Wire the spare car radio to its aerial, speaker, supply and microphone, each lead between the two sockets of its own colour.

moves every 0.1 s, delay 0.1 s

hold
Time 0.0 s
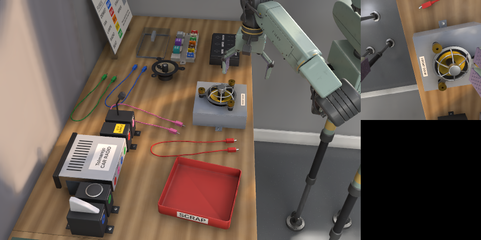C542 R551683506499600497405500530120e600659440

Re495504499
Re488510498
hold
hold
hold
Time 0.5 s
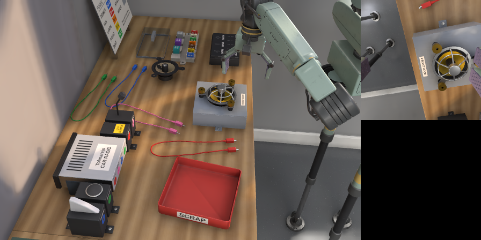C542 R551683506499600497405500530120e597661440

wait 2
B500501500
B502504499
B504508497
B507513495
B509518493
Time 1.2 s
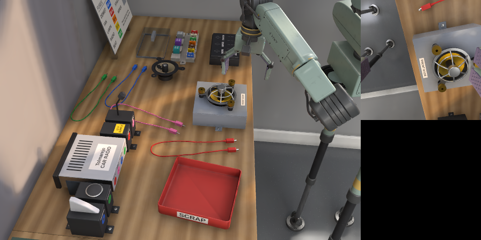C542 R550683505499600497405500531120e596661439

B511522492
B513526490
B515530489
B516533488
B518536487
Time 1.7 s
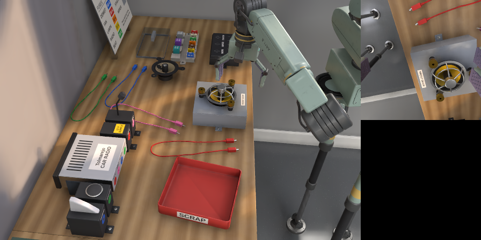C542 R544683493498600497406500535120e586661425

B519538486
B520541485
B521542485
B522543484
B521542484
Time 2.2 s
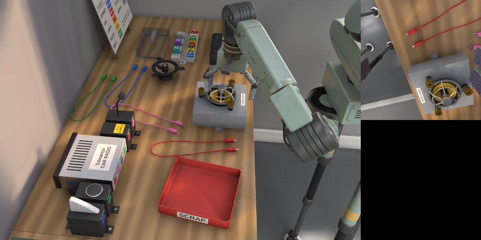C542 R535683479498600497408500539120e575661411

B521542484
B521542485
B521541485
B520539486
B518536487
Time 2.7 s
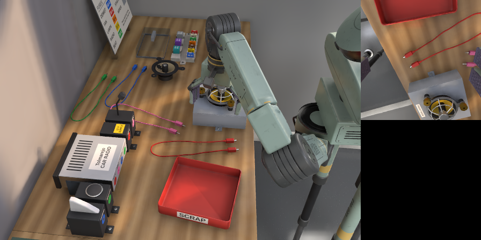C542 R523683463498600497411500545120e557661391

B517534487
B515531488
B513527490
B511524492
B510520493
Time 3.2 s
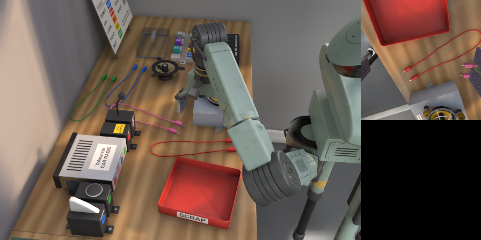C542 R514683453498600497413500549120e545661379

B508515494
B505510496
B503506498
hold
hold
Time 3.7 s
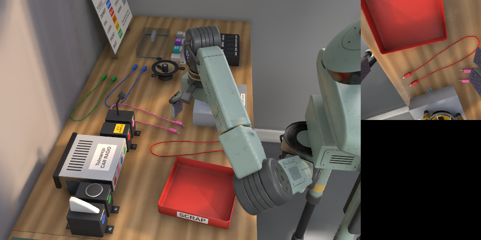C542 R512683450498600497413500550120e542661375

hold
hold
hold
R501503502500510501460
R502505504501522503460
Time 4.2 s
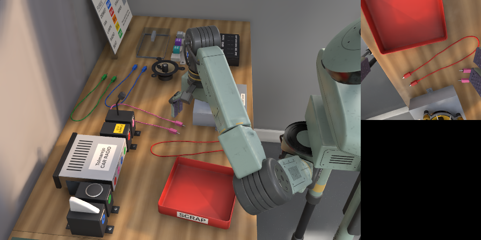C542 R512683450497600498417499555120e541662375

R503507505501530505460
R504509506500534505460e487517497
R504509507499536506460e493512497
R504509507499537507460e500507495
R504509507498537507460e502505495
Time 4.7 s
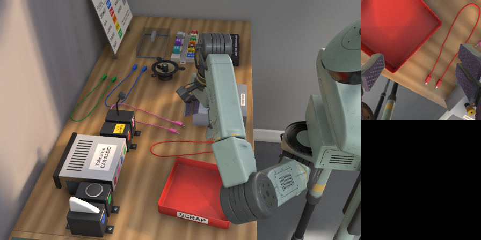C542 R514688454487599502466493594082e536670373

R504509507497537507460e501506495
R503509507497536507460e499508496
R504509507496537508500e499508496
R504508507495536509500e504504495
R504509507494536509500e500506497
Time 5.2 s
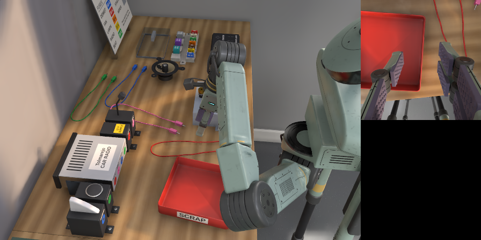C542 R516693457476597508535501594036e536673371

R504509506493536509500e501505496
R504509507492536510500e498507497
R504509507491536511500e496508499
R504509507491535510500e498507498
R503508506491532510500e495508500
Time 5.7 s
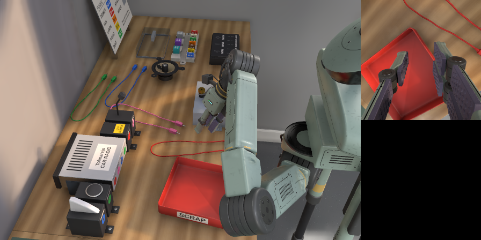C542 R518697461466593513580522556033e535676370

R503507505491528509500e497506499
R502506505493523507500e504500497
R502504503495515505500
R501502501497508503500
hold
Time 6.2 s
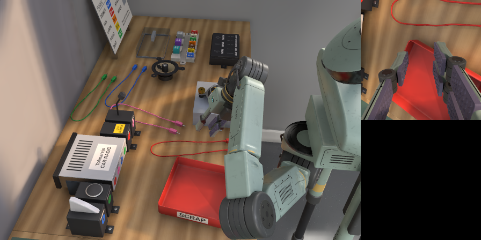C542 R519700463459590516591538515033e535678369

hold
hold
R506503503497510500500
R513507507493520501500
R517510510489528502500e487502510
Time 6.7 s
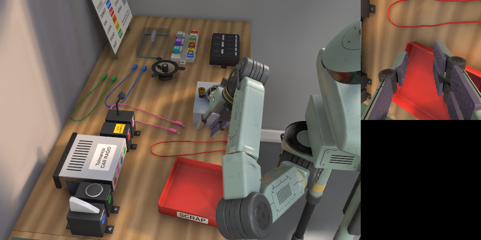C542 R521701464461590518592539503033e533679370

R518511511487532501500e492496509
R520512512487535500500e486499513
R520512512488535499500
R519513512487536497500
R519514512487536496500e479502523
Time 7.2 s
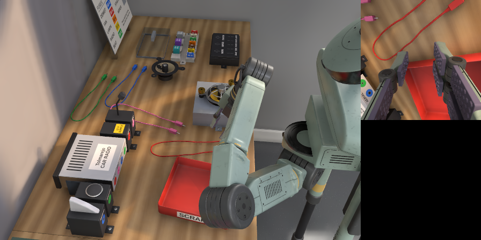C542 R531708470471594518573533441033e525680377

R518516513488535495500e485497520
R518518512488534494500e481501526
R517519512489533493500
R515518510490529493500
R511514508493522494500
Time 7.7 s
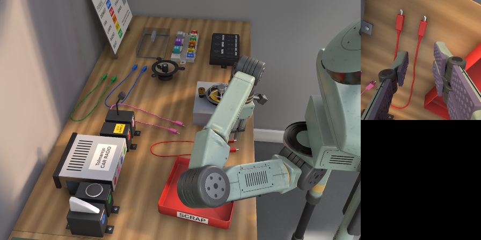C542 R541718478493600506518507402033e510683395

R508511506496515495500e493502512
R504506503498508497500e499497503
hold
hold
hold
R495511500500499495492
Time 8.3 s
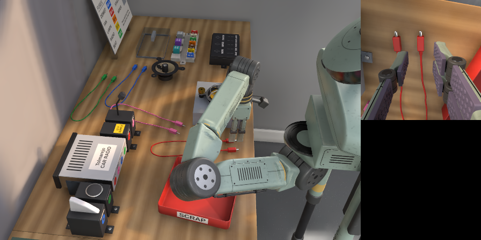C542 R543721479498600503504503400033e508683398

R491523500499499490500e500519488
R489530501499499487500e503517485
R490529501499499488500e501519488
R494524500499499491500e499518493
R498518500500500496500
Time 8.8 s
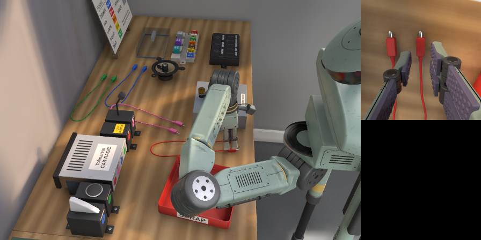C542 R539733479515599501506500400025e508692393

R500510501
hold
hold
R500500499500500500475
hold
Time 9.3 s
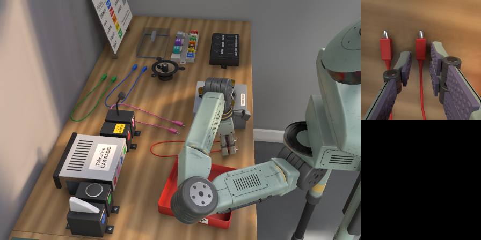C542 R539738480519598501506500400025e508696392

R500500500
hold
hold
hold
hold
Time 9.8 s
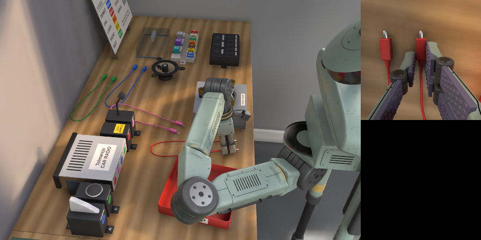C542 R539738480519598501506500400012e508696392

hold
R497483498500498501500
R493467495500495504500
R487459491502487510500
R483460486503478515500
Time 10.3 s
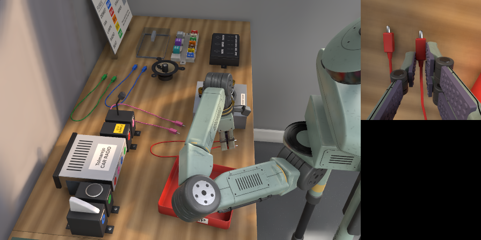C542 R537730479516599502509501400012e510691391

R480466484505472518500
R479477484507470518500
R477484484508469515500
R476488482509468511500
R475491482510466508500
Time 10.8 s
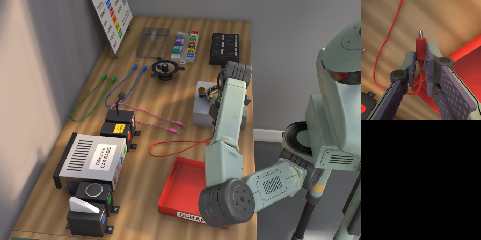C542 R527715470482598512554520418012e527678376

R473493482510466506500
R472495482510466503500
R472498482510465501500
R472499482510465501500
R472499482510466501500
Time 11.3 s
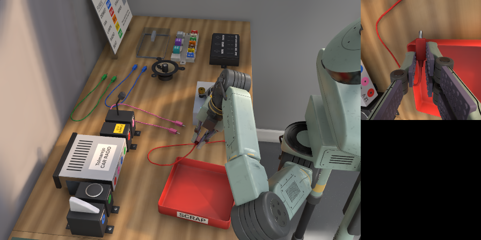C542 R512711460466593512589536472012e542676366

R471500481511466501500e508506493
R472500481512466501500e503510494
R471500481513466501500
R472498482513466501500
R472498482514467501500
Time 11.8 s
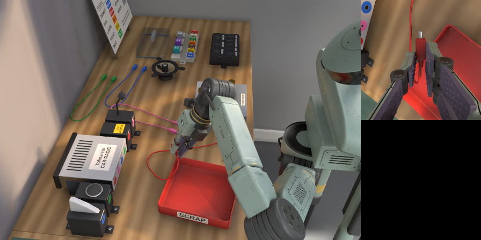C542 R496711450458591507585536539012e548676362

R472498482515468501500e503507495
R472497481515468501500e495516495
R472496482516468502500e498512496
R474496484515471502500
R477495485514474501500
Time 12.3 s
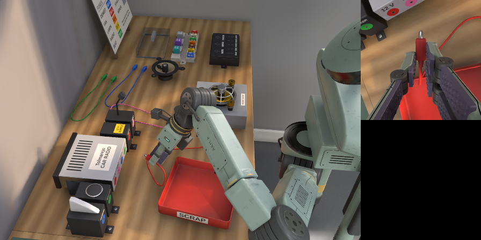C542 R481710440453588505544518588012e550680359

R482496488512480501500
R488498492508487501500
R495499496504493500500
R499499499
hold
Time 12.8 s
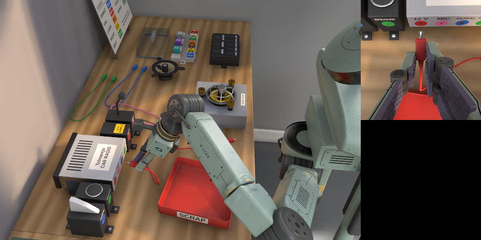C542 R472708434451587506512500599012e551681359

hold
R494513501499500492500
R487527502498500483500
R484534503497500480500
R485534503497500482500
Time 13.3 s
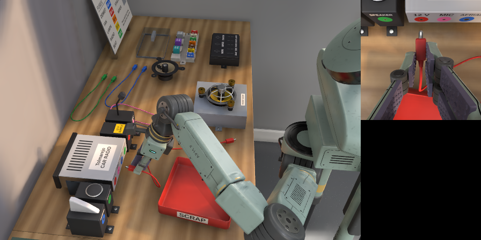C542 R469716435466594504512500599012e542680364

R487528502498500488500
R490521501499500494500
R495510500
R499502500
hold
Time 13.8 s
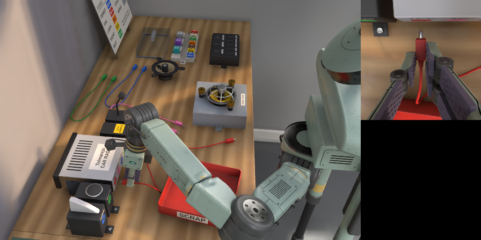C542 R464727435481598502512500599012e534683368

hold
R497500501
R493500502
R493500502
R494500501
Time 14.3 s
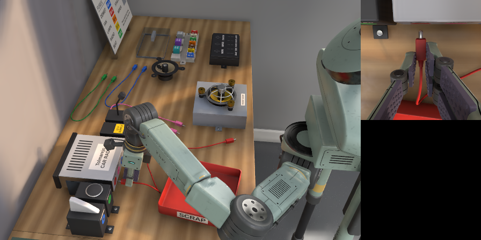C542 R462727436481598502512500599012e533683369

R495499500
R495500500
hold
hold
R498500501501500501500
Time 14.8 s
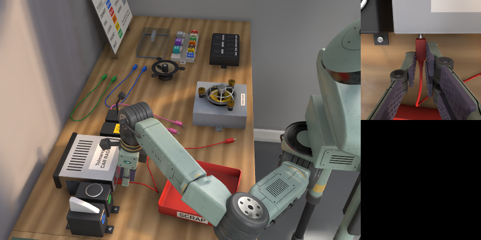C542 R460727436481598502512500599012e532683369

hold
hold
R495500501500500502500
R492501501500500503500
R490501501501500504500
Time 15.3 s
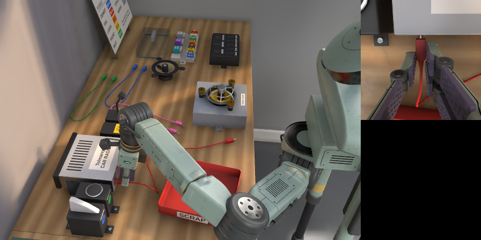C542 R460727436481598502512500599012e532683369

R489501501501500504500
R490501501
R493501501
R497500500500500501500
R501500500500500499500
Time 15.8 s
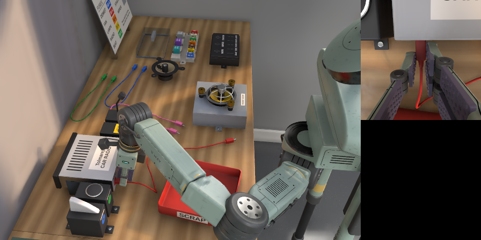C542 R459727436480598502512500599012e532683370

R502500500
R502500500500500499500
hold
hold
R500500500500500500500
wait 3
R501500500500500500510
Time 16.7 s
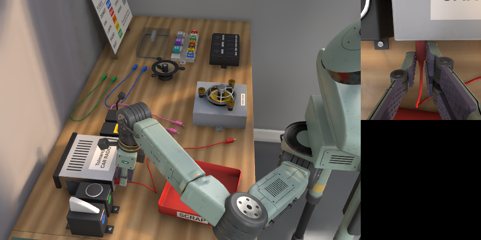C542 R459727436480598502512500599012e532683370

R501500500500500500509
hold
hold
R502494500500501500500
R507479501500502501500
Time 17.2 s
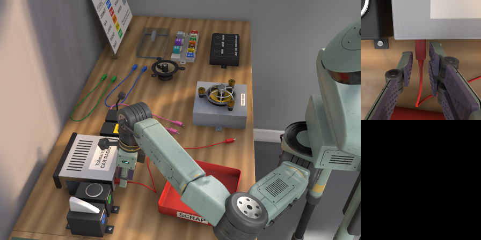C542 R459726436480598502513500599021e532682370

R515469505499507504511
R526470512496517511500
R533477517493525515500
R537486521491530515500
R538494523490532512500
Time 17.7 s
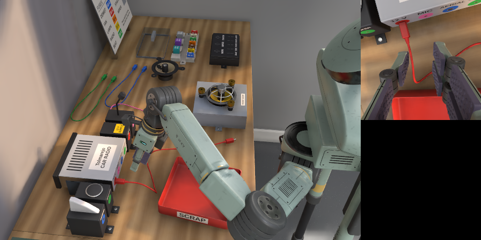C542 R471713442464593503540512591032e539678367

R538498524489533507500
R538499525488534503500
R539499526488535501500
R538500525489534499500
R537500525489534499500
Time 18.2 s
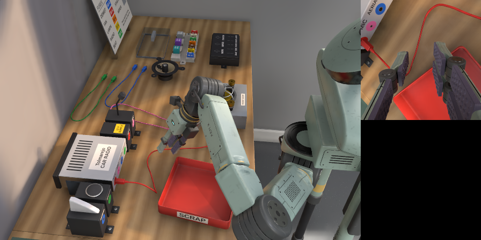C542 R492711455458590509582534546032e542678365

R538500526489535499500e480505511
R538500525490534499500
R539501526491535500500
R538501525491535500500
R537502525491535499500
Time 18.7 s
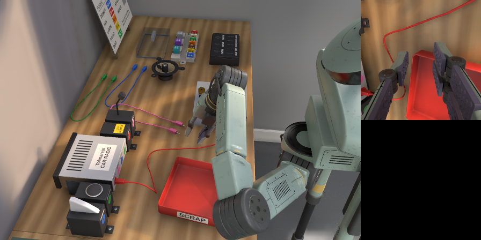C542 R513711469466593516591537480032e532679371

R536504525490535499500
R537508526489535498500
R536511525489534495500
R533513524489532493500
R529515522489529492500
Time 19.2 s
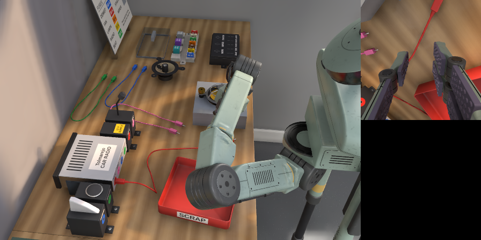C542 R532715482480597515560524423032e518677388

R525515518491525493500
R519512514493519493500
R512507509496512495500
R505503504
R502501501500502499500
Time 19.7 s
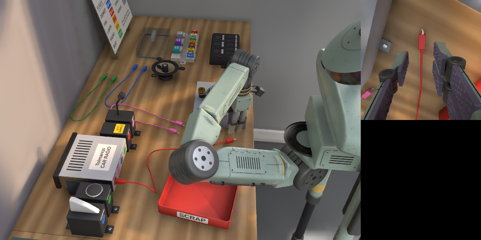C542 R543721490495600506530507405032e507677406

hold
hold
R495511499500500495493
R491523498500500489500
R489529498500500486500
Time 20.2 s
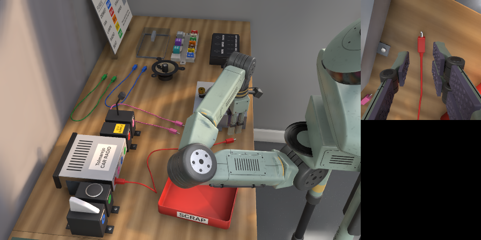C542 R542725490501600506529505404028e506680406

R490528499500500487500
R494524500500500491500
R498519500500500495500
R500511500
hold
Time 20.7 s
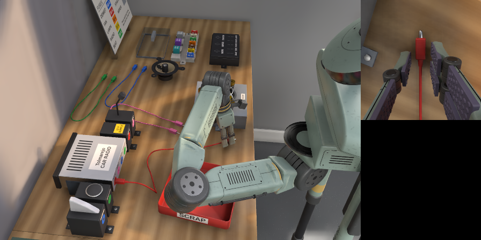C542 R538738490519598505530500404025e503697401

R500500500
R500500500500500501475
hold
R500500500500500500500
hold
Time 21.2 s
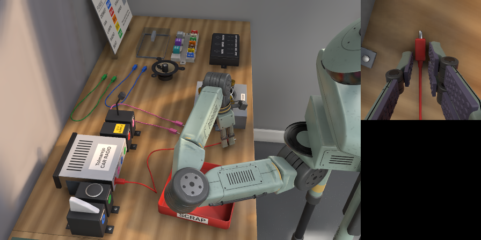C542 R538738490518598506529500404016e503697401

hold
hold
hold
hold
R496483500500498501500
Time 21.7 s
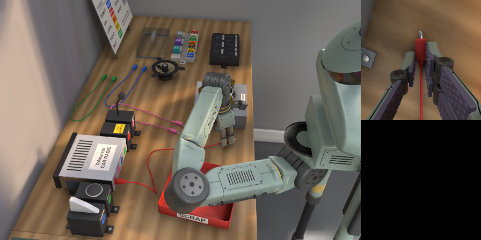C542 R538738490518598506529500404012e503697401

R491465499501494504500
R485458497503484510500
R479461496506475515500
R477469496509470517500
R477478496510469515500
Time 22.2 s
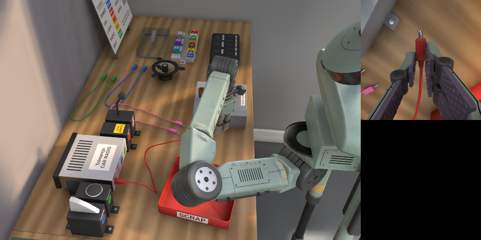C542 R529719488495599516558516420012e512682393

R475484496512467512500
R474488497513466509500e520487480
R472491497513466505500e508501488
R471493497513465501500e505504491
R469496496513464498500e508499491
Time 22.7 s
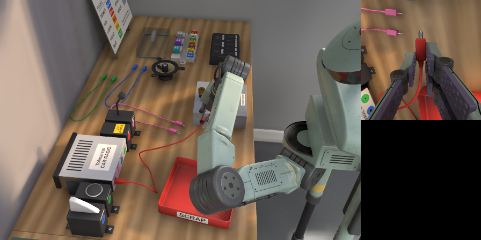C542 R515712486468591525590538477012e520677384

R470497497512465496500e507495494
R470498497512466495500e497506499
R469501497512466494500e495508501
R469503498512466493500e499501501
R469503497511465492500e501494503
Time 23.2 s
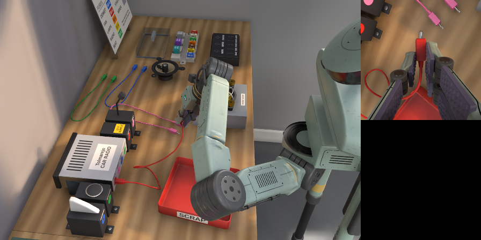C542 R499712484462590522588528539012e521678383

R469504497510465492500e491505508
R468506498509465491500e486510512
R467511498507464490500e488503515
R468513498504464489500
R469518499502467489500
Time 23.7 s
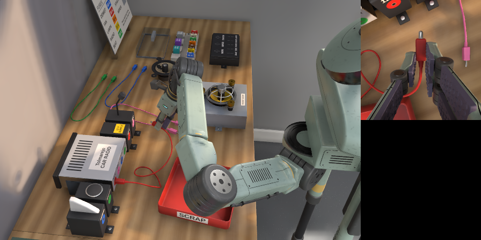C542 R482716483466593512547505588012e516679388

R470522500501472489500
R476523500500483491500
R484520501499492493500
R493513501500497496500
hold
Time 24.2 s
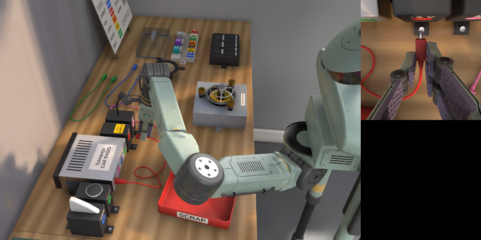C542 R469727483481598502513500599012e510680397

R500500499500500500500
R500499500
hold
hold
hold
R496499500
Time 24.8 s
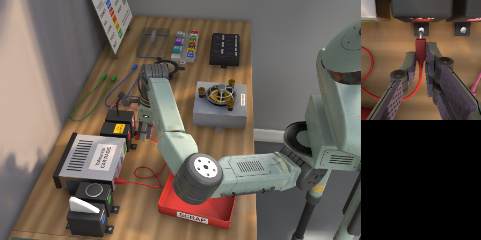C542 R469727483481598502512500599012e510681397

R492499501
R493499501
R495500501500500501500
R495500501
R495500501
